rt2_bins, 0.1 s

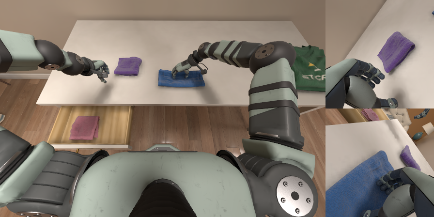R 575 -105 826, -1 1 -100, 0 100 1, 52, tips 12 7 104, 18 72 105, 4 71 105, -10 72 102. L 486 277 941, -1 1 -100, -100 0 1, 40, tips 13 -13 104, 18 -66 105, 4 -66 105, -10 -66 102. Base. Head 0 66. Camera 115 0 1397, 40 0 -91, 0 -100 0

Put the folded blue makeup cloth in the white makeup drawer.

0 128 128 125 128 128 128 91 128 128 128 128 128 128 128 128 128 128 128 128 128 128 128 128 128 128 126 128 128 128 128 128 128 128 128 128 128 128 128 128 128 128 128 128
